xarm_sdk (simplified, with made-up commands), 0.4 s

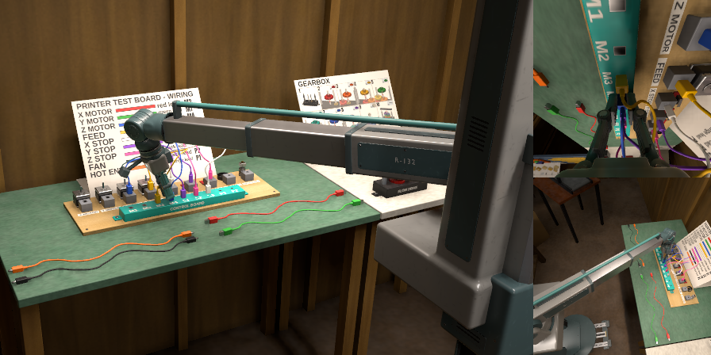R 867 391 865, 0 -32 -95, 100 1 0, 15. Base. Camera -798 1046 1691, 79 -47 -40, -49 -87 4
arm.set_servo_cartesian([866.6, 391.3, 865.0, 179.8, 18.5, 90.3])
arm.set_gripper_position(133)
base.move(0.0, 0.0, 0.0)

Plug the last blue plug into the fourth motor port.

arm.set_servo_cartesian([866.6, 391.2, 866.1, 179.9, 18.3, 90.3])
arm.set_gripper_position(258)
base.move(-0.1, 0.0, 0.0)
